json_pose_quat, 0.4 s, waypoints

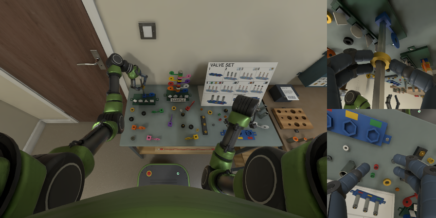R 383 -388 911, 0 0 -100, -38 93 0, 38, tips 0 -28 146, 12 27 147, -12 27 147. L 646 139 894, -32 -38 -87, 77 -64 0, 21, tips 0 19 128, 12 -20 130, -12 -19 130. Base. Head 0 60. Camera 101 0 1551, 50 0 -87, 0 -100 0
{"right": {"position": [0.383, -0.388, 0.911], "rotation": [0.002, -0.192, 0.981, -0.001], "gripper": 0.038, "thumb": [0.000, -0.028, 0.146], "index": [0.012, 0.027, 0.147], "middle": [-0.012, 0.027, 0.147]}, "left": {"position": [0.646, 0.139, 0.894], "rotation": [0.109, 0.876, 0.408, -0.234], "gripper": 0.021, "thumb": [0.000, 0.019, 0.128], "index": [0.012, -0.020, 0.130], "middle": [-0.012, -0.019, 0.130]}, "base": [0.000, 0.000, 0.000], "head": [-0.001, 1.047]}

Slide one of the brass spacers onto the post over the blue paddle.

{"right": {"rotation": [0.002, -0.192, 0.981, 0.000], "gripper": 0.037}, "left": {"position": [0.645, 0.139, 0.833], "gripper": 0.006, "thumb": [0.000, 0.013, 0.125], "index": [0.012, -0.013, 0.127], "middle": [-0.012, -0.013, 0.127]}}
